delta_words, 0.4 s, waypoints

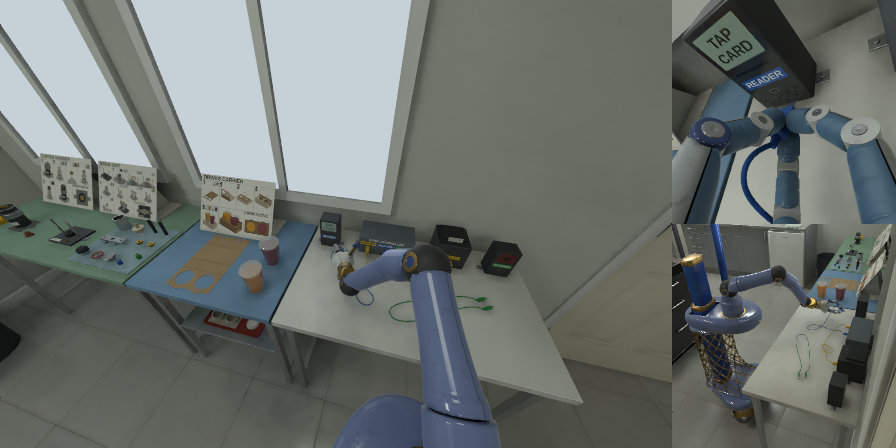R 12 691 701, -14 28 95, 43 88 -20, 5, tips 0 -8 146, 8 6 144, -9 10 145. Base. Camera 780, 0 62 79, 100 0 0

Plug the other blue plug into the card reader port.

R left 51 down 30 away 47 tipaway 2 ccw 4 tipleft 9 close 5t500516490i491495495m516483487 B500500500
